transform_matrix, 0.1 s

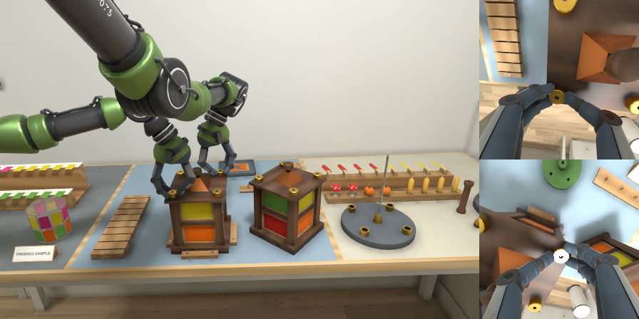R 584 -17 190, 8 -3 -100, 93 -36 9, 13, tips 0 -15 143, 12 16 146, -12 16 145. L 426 -2 190, -5 7 -100, 61 -78 -9, 13, tips 0 15 143, 12 -15 145, -12 -16 146. Base. Camera -33 -633 624, 69 60 -42, 64 -77 -4
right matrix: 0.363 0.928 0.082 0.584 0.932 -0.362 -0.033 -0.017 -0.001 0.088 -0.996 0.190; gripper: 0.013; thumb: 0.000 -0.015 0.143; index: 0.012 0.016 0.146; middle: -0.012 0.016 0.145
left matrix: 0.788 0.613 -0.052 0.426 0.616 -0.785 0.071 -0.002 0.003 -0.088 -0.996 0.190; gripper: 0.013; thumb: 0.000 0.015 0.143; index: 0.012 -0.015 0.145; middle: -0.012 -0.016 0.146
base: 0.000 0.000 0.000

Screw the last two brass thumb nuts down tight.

right matrix: 0.542 0.837 0.073 0.585 0.840 -0.540 -0.049 -0.017 -0.002 0.087 -0.996 0.189; gripper: 0.000; thumb: 0.000 0.015 0.125; index: 0.012 -0.013 0.132; middle: -0.012 -0.010 0.133
left matrix: 0.879 0.475 -0.040 0.425 0.477 -0.875 0.078 -0.002 0.002 -0.088 -0.996 0.189; gripper: 0.000; thumb: 0.000 -0.015 0.126; index: 0.012 0.011 0.133; middle: -0.012 0.012 0.132
